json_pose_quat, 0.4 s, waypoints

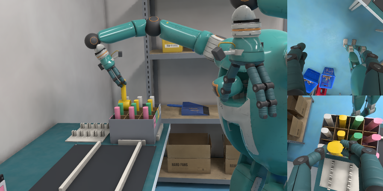R 419 -462 241, -51 8 -85, 30 95 -9, 23, tips 0 -21 145, 12 19 146, -12 20 146. L 360 357 316, 0 0 -100, 0 -100 0, 126, tips 0 75 145, 12 -74 147, -12 -74 147. Base. Camera 785 900 497, -32 -92 -23, -94 34 -5
{"right": {"position": [0.419, -0.462, 0.241], "rotation": [0.269, -0.157, -0.950, 0.002], "gripper": 0.023, "thumb": [0.000, -0.021, 0.145], "index": [0.012, 0.019, 0.146], "middle": [-0.012, 0.020, 0.146]}, "left": {"position": [0.360, 0.357, 0.316], "rotation": [0.001, 1.000, 0.000, 0.000], "gripper": 0.126, "thumb": [0.000, 0.075, 0.145], "index": [0.012, -0.074, 0.147], "middle": [-0.012, -0.074, 0.147]}, "base": [0.000, 0.000, 0.000]}

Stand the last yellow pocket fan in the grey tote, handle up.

{"right": {"position": [0.418, -0.463, 0.194], "rotation": [0.268, -0.156, -0.950, -0.018], "gripper": 0.007, "thumb": [0.000, -0.008, 0.141], "index": [0.012, 0.011, 0.144], "middle": [-0.012, 0.009, 0.142]}, "left": {"position": [0.359, 0.357, 0.316]}}
